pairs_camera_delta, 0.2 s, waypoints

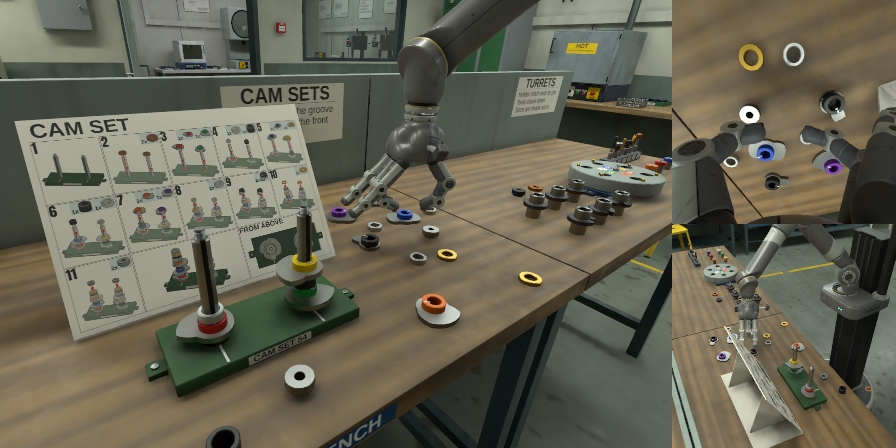R 149 -32 760, -4 91 41, -98 5 -19, 44, tips 0 -35 158, 30 123 159, 0 33 160, -30 124 157. Camera 362, 3 -90 -43

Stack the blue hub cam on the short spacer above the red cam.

position x=+6 y=-15 z=+48 rotation rx=+1.0 ry=-14.6 rz=-6.5 grip=-1 thumb thumb_x=+0 thumb_y=+1 thumb_z=+0 index index_x=+0 index_y=+2 index_z=-2 middle middle_x=+0 middle_y=+0 middle_z=+1 ring ring_x=+0 ring_y=+0 ring_z=+0
